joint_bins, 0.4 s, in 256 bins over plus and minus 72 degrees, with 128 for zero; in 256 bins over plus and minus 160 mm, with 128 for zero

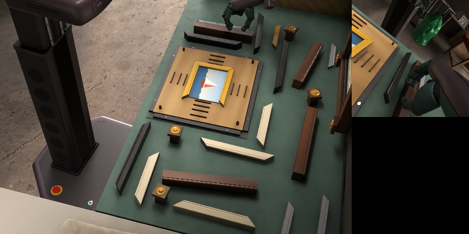R joints -24 80 14 49 1 88 -156, 471 279 76, -5 -1 -100, -99 -12 5, 29, tips 15 25 124, 24 69 126, 6 69 125, -10 40 66, -21 39 59. Torso joints 852. Base. Camera 754 -948 1043, -25 61 -75, 92 38 0

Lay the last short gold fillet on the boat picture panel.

128 127 128 129 128 127 128 76 128 128 128 128 128 128 128 128 128 128 128 128 128 128 128 128 197 164 128
